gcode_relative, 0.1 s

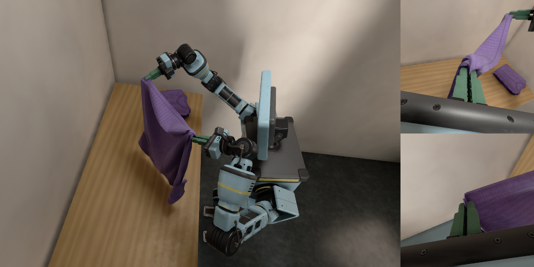R 607 -202 715, 76 53 -37, -30 -22 -93, 3. L 381 97 709, 78 -42 -46, -47 -88 0, 4. Base. Camera 465 612 1436, -11 -60 -80, -99 -2 16

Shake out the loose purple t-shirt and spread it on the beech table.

T1 G91 G1 X2.1 Y-3.0 Z-0.1 A0.0 B0.0 C0.0 S0.0
T2 G91 G1 X-2.3 Y3.0 Z-0.1 A0.0 B0.0 C0.0 S0.0
